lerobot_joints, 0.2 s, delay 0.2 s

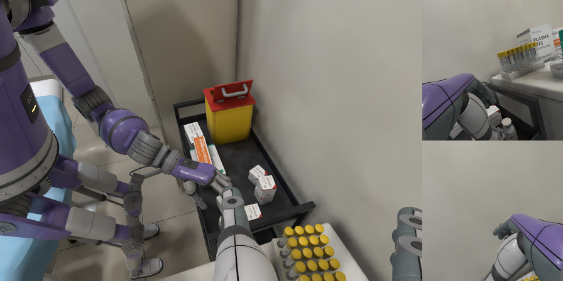R joints 5 43 56 120 86 -64 42, 412 -417 1151, 55 70 -45, 82 -54 17, 96, tips 15 -12 123, 21 106 124, 4 106 125, -13 107 122. L joints 28 -2 -59 91 -29 -37 58, 384 -223 809, 25 -47 -85, -86 30 -42, 47, tips 15 -16 125, 21 -78 125, 4 -78 125, -12 -79 122. Torso joints 464. Camera 332 -459 1297, 16 67 -73, 96 -28 -5
{"right_j1.pos": 5.5, "right_j2.pos": 42.8, "right_j3.pos": 56.4, "right_j4.pos": 120.1, "right_j5.pos": 86.2, "right_j6.pos": -64.1, "right_j7.pos": 42.3, "right_grip.pos": 100, "right_thumb_x.pos": 14.9, "right_thumb_y.pos": -12.0, "right_thumb_z.pos": 123.1, "right_index_x.pos": 21.1, "right_index_y.pos": 105.6, "right_index_z.pos": 124.2, "right_middle_x.pos": 3.9, "right_middle_y.pos": 106.3, "right_middle_z.pos": 125.3, "right_ring_x.pos": -12.6, "right_ring_y.pos": 106.7, "right_ring_z.pos": 121.6, "left_j1.pos": 28.2, "left_j2.pos": -1.5, "left_j3.pos": -59.0, "left_j4.pos": 91.5, "left_j5.pos": -28.7, "left_j6.pos": -37.5, "left_j7.pos": 58.0, "left_grip.pos": 49, "left_thumb_x.pos": 14.6, "left_thumb_y.pos": -15.7, "left_thumb_z.pos": 124.8, "left_index_x.pos": 21.0, "left_index_y.pos": -78.1, "left_index_z.pos": 125.3, "left_middle_x.pos": 4.1, "left_middle_y.pos": -77.9, "left_middle_z.pos": 125.4, "left_ring_x.pos": -12.4, "left_ring_y.pos": -79.1, "left_ring_z.pos": 121.6, "t1.pos": 464.4}

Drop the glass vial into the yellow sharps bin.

{"right_j1.pos": 5.4, "right_j2.pos": 42.7, "right_j3.pos": 56.3, "right_j4.pos": 120.0, "right_j5.pos": 86.1, "right_j6.pos": -64.1, "right_j7.pos": 42.1, "right_grip.pos": 100, "right_thumb_x.pos": 14.9, "right_thumb_y.pos": -12.0, "right_thumb_z.pos": 123.1, "right_index_x.pos": 21.1, "right_index_y.pos": 105.6, "right_index_z.pos": 124.3, "right_middle_x.pos": 3.9, "right_middle_y.pos": 106.3, "right_middle_z.pos": 125.3, "right_ring_x.pos": -12.6, "right_ring_y.pos": 106.7, "right_ring_z.pos": 121.6, "left_j1.pos": 30.4, "left_j2.pos": -2.9, "left_j3.pos": -61.2, "left_j4.pos": 84.3, "left_j5.pos": -33.5, "left_j6.pos": -34.6, "left_j7.pos": 65.6, "left_grip.pos": 49, "left_thumb_x.pos": 14.7, "left_thumb_y.pos": -15.4, "left_thumb_z.pos": 124.8, "left_index_x.pos": 21.0, "left_index_y.pos": -78.3, "left_index_z.pos": 125.8, "left_middle_x.pos": 4.1, "left_middle_y.pos": -78.1, "left_middle_z.pos": 125.9, "left_ring_x.pos": -12.5, "left_ring_y.pos": -79.0, "left_ring_z.pos": 121.6, "t1.pos": 465.1}
